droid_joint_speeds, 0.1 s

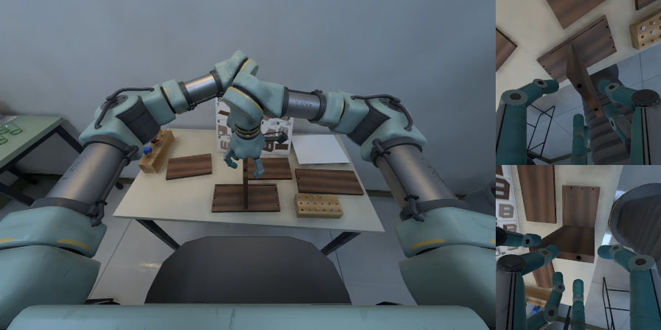R joints 89 13 -78 110 -143 128 75, 446 1 296, 17 0 -99, -89 43 -15, 63, tips 0 -39 146, 34 20 147, -35 20 146. L joints 89 10 -80 76 -131 129 -69, 518 17 288, -16 -1 -99, 1 -100 1, 64, tips 0 40 146, 35 -20 146, -34 -20 147. Torso joints 394. Base. Head 0 49. Camera 106 0 685, 65 0 -76, 0 -100 0

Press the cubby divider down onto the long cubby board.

[0.01, 0.00, -0.02, 0.00, 0.03, -0.03, 0.02, 0.55, 0.000, 0.000, 0.000, 0.000, 0.000, 0.000, 0.000, 0.000, 0.000, 0.00, 0.01, 0.00, 0.02, 0.00, 0.01, 0.01, 0.55, 0.000, 0.000, 0.000, 0.000, 0.000, 0.000, 0.000, 0.000, 0.000, 0.001, 0.000, 0.000, 0.00, 0.00, 0.00]
